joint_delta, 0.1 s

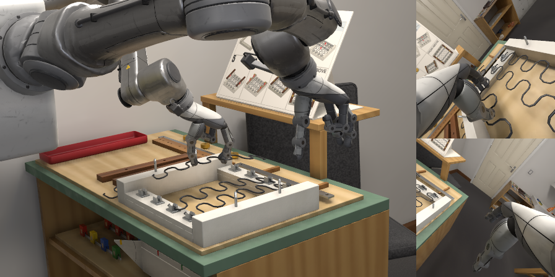R joints 54 103 -60 121 -108 48 -133, 505 -396 235, 0 0 -100, 100 -1 0, 104, tips 9 -10 133, 26 112 135, 7 113 135, -11 43 72. L joints 100 32 -122 126 33 -67 123, 536 4 115, 4 13 -99, -97 24 0, 53, tips 13 -15 134, 26 -84 135, 6 -85 135, -11 -47 60. Torso joints 750. Base. Camera -353 -1279 592, 55 79 -26, 81 -58 -5

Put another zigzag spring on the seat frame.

Rt500500500r500500501 L489469521501557431567485t500490499i499504500m500506499r500501500 B500500500
